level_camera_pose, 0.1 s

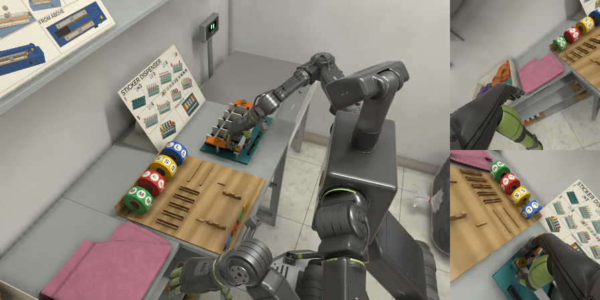R 53 939 1038, 1 100 1, -100 1 5, 32, tips 16 24 124, 24 69 126, 7 74 126, -10 41 66, -22 39 60. L -48 772 378, 1 100 0, 95 -1 -31, 96, tips 15 12 123, 21 -106 124, 4 -106 125, -13 -107 122, -28 -104 102. Base. Camera 1792, 0 68 73, 100 0 0
R513735510501600501400501505032t500500500i500500500m500500500r500500500l500500500 L488693345501600500595499469096t500500500i500500500m500500500r500500500l500500500 B500500500

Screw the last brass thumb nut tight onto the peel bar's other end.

R513734510500600501404500471031i500501500m499496500r500500499 L488693344
